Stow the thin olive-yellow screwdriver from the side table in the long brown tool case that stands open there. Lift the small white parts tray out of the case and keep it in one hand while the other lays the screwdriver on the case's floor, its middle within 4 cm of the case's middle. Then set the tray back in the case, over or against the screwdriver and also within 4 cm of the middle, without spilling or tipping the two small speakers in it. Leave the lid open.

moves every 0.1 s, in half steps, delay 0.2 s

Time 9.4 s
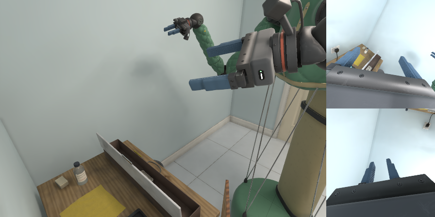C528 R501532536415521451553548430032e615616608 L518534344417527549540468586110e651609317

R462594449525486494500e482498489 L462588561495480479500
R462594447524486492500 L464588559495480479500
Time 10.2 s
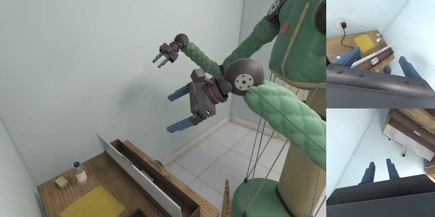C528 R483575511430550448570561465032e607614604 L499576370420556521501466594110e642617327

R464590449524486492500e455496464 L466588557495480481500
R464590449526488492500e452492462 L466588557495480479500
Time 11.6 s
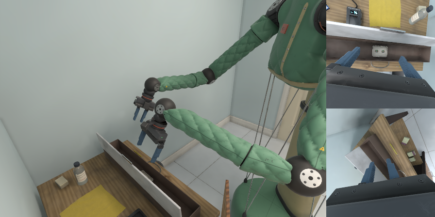C528 R455643475457586472583550526032e577609573 L472643408458589482442489581110e602619350

R479552470515492496500 L481558519498486486500e429456513
R487536480511494498500 L488540508500490490500e446462509
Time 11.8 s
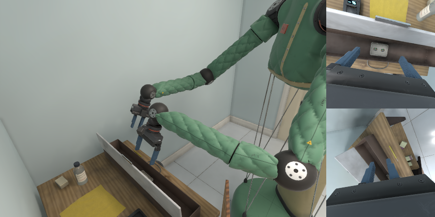C528 R451651470460589477583545533032e572608565 L469652412466591478436495577110e594615352

R492522487509496497500 L493526503501494494500e459470505
R497508495 L498512500501498496500e473482506
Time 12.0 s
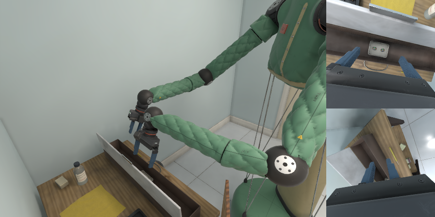C528 R448657467462591481582542538032e569606559 L467658413471593476432499574110e587610352

hold
R504498503
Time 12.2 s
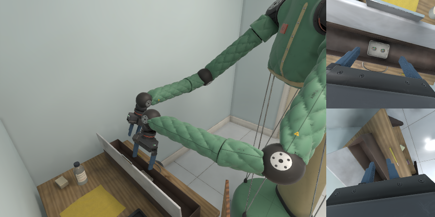C528 R447659466463591483582541540032e567605556 L466661413474593475431500572110e583607351

hold
hold
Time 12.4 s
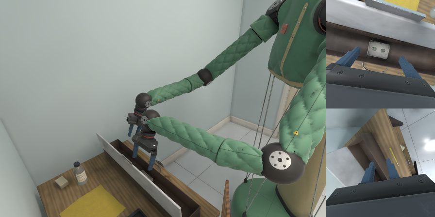C528 R447659466463591483582541540032e567605555 L466661413474593475431500573110e582606351

hold
R502494500 L504494503
R504494503
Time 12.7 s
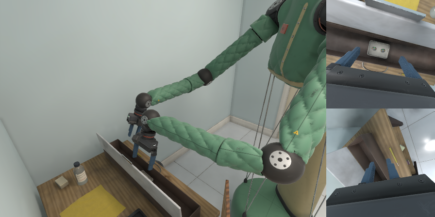C528 R447659466463591483582541540032e567605555 L466661413474593475431500573110e582606351

hold
R504496503
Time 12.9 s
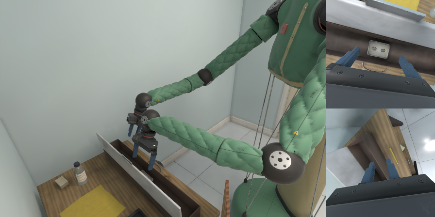C528 R447659466463591483582541540032e567605555 L466661413474593476431500573110e582606351

hold
hold
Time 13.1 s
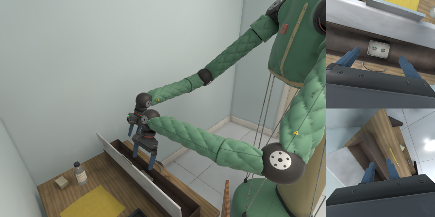C528 R448659466463591483582541540032e567605556 L466661413474593475431500573110e582606351

L500514498e485490506
L499534496e480482501
L495560491e475478502
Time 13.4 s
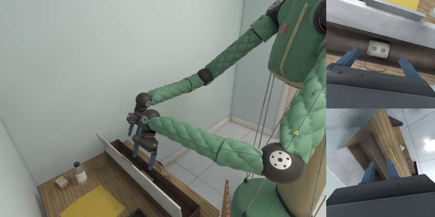C528 R448659466463591483582541540032e567605556 L466661413474593475431500573110e582606351

L495576493500502502500e476486510
L497576493e485500520
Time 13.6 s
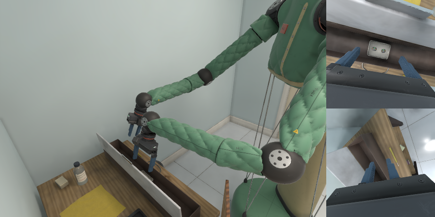C528 R448659466463591483582541540032e567605556 L466665413474593475431500572110e581604350

L500566498500502500500
L502544502
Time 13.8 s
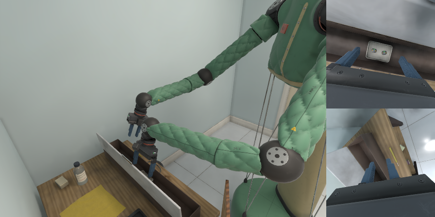C528 R447659466463591483582541540032e567605556 L465675412474593475432500573110e580602350

L504528503
L504512503
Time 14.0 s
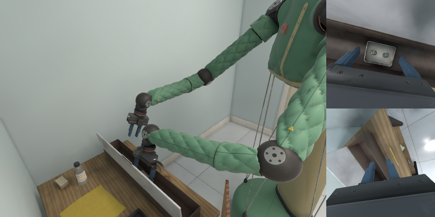C528 R447659466463591483582541540032e567605556 L465681411474593475432500573110e580603351

hold
hold
